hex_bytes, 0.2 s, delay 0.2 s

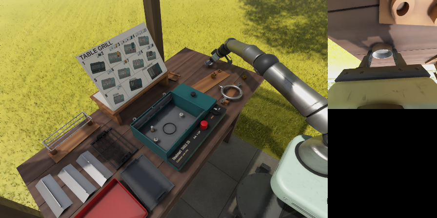R 279 754 1101, -43 82 38, -67 0 -74, 58. Base. Camera 775, -5 75 66, 100 7 0

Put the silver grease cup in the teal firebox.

76881C7237DC8017D27E9800800800
